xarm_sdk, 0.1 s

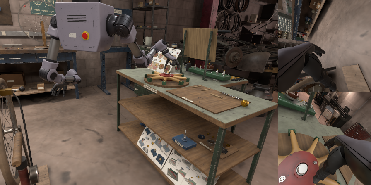R 587 -446 934, 0 -2 -100, -1 -100 2, 96, tips 15 -12 123, 26 105 124, 5 106 126, -11 40 66, -27 38 59. L 188 445 667, -52 1 -85, -22 -97 12, 96, tips 15 12 123, 26 -105 124, 5 -106 125, -16 -106 122, -40 -102 103. Base. Camera -956 -663 1232, 90 29 -33, 33 -94 4
right.set_servo_cartesian([587.4, -446.3, 934.1, 179.1, -0.2, -0.6])
right.set_gripper_position(850)
right.move_thumb(15.4, -11.7, 123.2)
right.move_index(25.9, 105.5, 124.2)
right.move_middle(5.0, 105.7, 125.7)
right.move_ring(-11.3, 40.3, 65.9)
right.move_little(-27.0, 37.6, 59.5)
left.set_servo_cartesian([188.4, 445.5, 667.4, 171.7, 30.6, -17.1])
left.set_gripper_position(850)
left.move_thumb(15.0, 12.0, 123.1)
left.move_index(25.9, -105.4, 124.4)
left.move_middle(5.0, -106.2, 125.3)
left.move_ring(-16.1, -106.4, 121.7)
left.move_little(-39.7, -102.0, 103.2)
base.move(0.0, 0.0, 0.0)

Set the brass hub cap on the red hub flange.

right.move_thumb(15.5, -12.5, 123.3)
right.move_index(26.2, 105.4, 124.2)
right.move_middle(5.0, 106.6, 125.9)
right.move_ring(-11.5, 40.4, 65.4)
right.move_little(-27.4, 37.8, 59.2)
base.move(-0.4, -0.9, 0.0)
